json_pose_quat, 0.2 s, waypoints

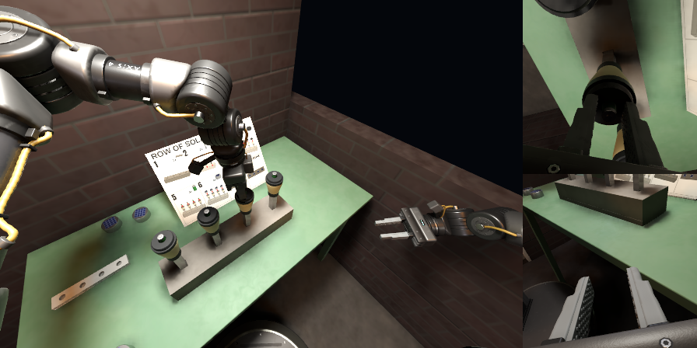R 426 -399 98, 7 95 -32, 100 -4 8, 35. L 474 46 251, 4 -12 -99, 99 12 3, 26. Base. Camera 131 -2 660, 70 -1 -71, -2 -100 0
{"right": {"position": [0.426, -0.399, 0.098], "rotation": [0.380, -0.570, -0.578, -0.444], "gripper": 0.035}, "left": {"position": [0.474, 0.046, 0.251], "rotation": [0.055, 0.664, 0.745, -0.031], "gripper": 0.026}, "base": [0.000, 0.000, 0.000]}

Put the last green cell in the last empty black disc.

{"right": {"position": [0.425, -0.399, 0.098], "rotation": [0.381, -0.567, -0.580, -0.443]}, "left": {"gripper": 0.029}, "base": [0.000, 0.000, -0.001]}
